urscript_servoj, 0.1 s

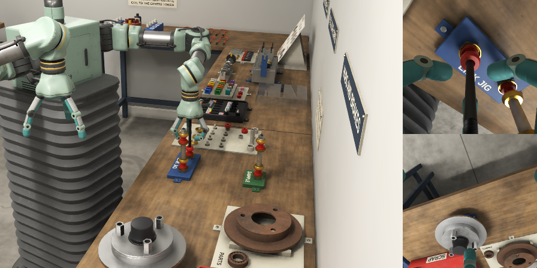R joints 110 70 -84 116 -126 138 120, 383 -369 284, 0 0 -100, 55 84 0, 142, tips 0 -82 147, 71 41 147, -71 41 147. L joints 91 31 -100 103 -121 96 45, 488 130 83, 1 0 -100, 100 4 1, 41, tips 0 29 132, 25 -14 132, -25 -14 133. Torso joints 405. Base. Camera 1246 -1190 776, -43 81 -40, 87 49 3
servoj([1.9137, 1.2147, -1.4722, 2.0275, -2.1931, 2.4121, 2.0942]) # right
rq_move(0) # right
set_thumb([0.000, -0.082, 0.147]) # right
set_index([0.071, 0.041, 0.147]) # right
set_middle([-0.071, 0.041, 0.147]) # right
servoj([1.5837, 0.5473, -1.7521, 1.7955, -2.1129, 1.6707, 0.7897]) # left
rq_move(181) # left
set_thumb([0.000, 0.029, 0.132]) # left
set_index([0.025, -0.014, 0.132]) # left
set_middle([-0.025, -0.014, 0.133]) # left
set_torso([0.405])
set_base([0.000, 0.000, 0.0000])

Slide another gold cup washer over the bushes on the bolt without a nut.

servoj([1.6382, 0.5506, -1.7298, 1.8028, -2.0796, 1.7247, 0.8144]) # left
rq_move(182) # left
set_index([0.024, -0.014, 0.131]) # left
set_base([0.000, 0.000, -0.0004])
